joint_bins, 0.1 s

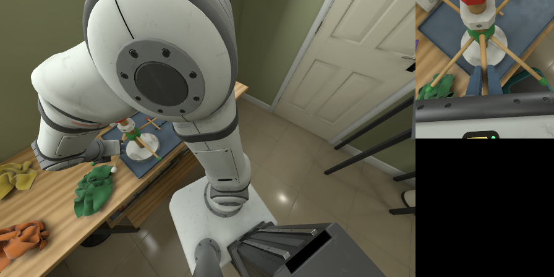R joints -58 8 123 -42 52 -70, 379 289 210, 49 -22 -84, -40 -92 0, 9. Torso joints 505. Base. Camera -14 117 673, 48 -26 -84, -47 -88 0

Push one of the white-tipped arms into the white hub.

129 128 128 128 128 127 16 128 128 128 128
